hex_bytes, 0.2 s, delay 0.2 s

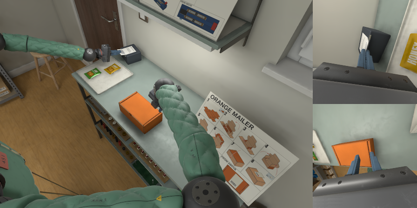R 7 786 640, -12 94 32, 68 31 -67, 30. L -260 863 1195, 85 25 47, -21 97 -12, 0. Base. Camera 948, 0 77 64, 100 0 0

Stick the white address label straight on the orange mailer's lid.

7FA7FB7FB800800800BA298A6A77468057C27EBFFF800800800
